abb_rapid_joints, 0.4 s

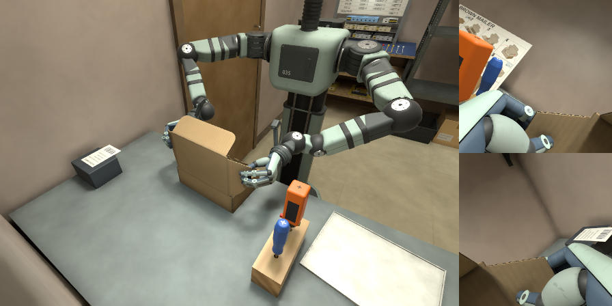R joints 91 48 46 106 -45 59 -15, 626 -215 970, 83 53 -18, 54 -84 1, 5, tips 12 27 105, 17 45 105, 3 44 105, -11 44 102. L joints 77 36 68 99 -35 51 -21, 639 65 972, 66 -73 -17, -74 -67 -1, 0, tips 13 -30 104, 20 -40 105, 4 -41 103, -11 -41 103. Torso joints 724. Base. Camera 1032 289 1391, -66 -45 -61, -55 83 -2
T_ROB_R: MoveAbsJ [90.5,48.0,46.0,106.2,-45.4,58.7,-14.6], vmax, fine, tool0;
T_ROB_R: g_MoveTo 4.7;
T_ROB_R: Set_thumb [12.4,27.2,104.5];
T_ROB_R: Set_index [17.2,45.0,105.3];
T_ROB_R: Set_middle [3.4,44.0,104.6];
T_ROB_R: Set_ring [-10.6,44.4,102.3];
T_ROB_L: MoveAbsJ [76.8,36.0,68.3,99.1,-34.9,51.0,-21.4], vmax, fine, tool0;
T_ROB_L: g_MoveTo 0.0;
T_ROB_L: Set_thumb [12.7,-29.7,103.7];
T_ROB_L: Set_index [20.1,-39.7,104.6];
T_ROB_L: Set_middle [4.0,-41.4,103.3];
T_ROB_L: Set_ring [-11.3,-41.1,103.4];
Set_torso [724.3];
Set_base [0.0,0.0,0.0];

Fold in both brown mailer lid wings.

T_ROB_R: MoveAbsJ [89.5,37.6,45.5,104.4,-53.1,74.2,-18.5], vmax, fine, tool0;
T_ROB_R: g_MoveTo 0.0;
T_ROB_R: Set_thumb [15.4,50.6,94.9];
T_ROB_R: Set_index [16.6,29.0,97.8];
T_ROB_R: Set_middle [4.3,37.3,101.3];
T_ROB_R: Set_ring [-9.6,39.1,99.8];
T_ROB_L: MoveAbsJ [82.0,14.2,52.0,91.7,-68.9,87.4,-35.0], vmax, fine, tool0;
T_ROB_L: Set_thumb [15.7,-53.7,92.8];
T_ROB_L: Set_index [16.1,-29.1,99.1];
T_ROB_L: Set_middle [3.9,-36.5,101.8];
T_ROB_L: Set_ring [-9.9,-35.0,100.4];
Set_base [0.0,0.1,0.0];
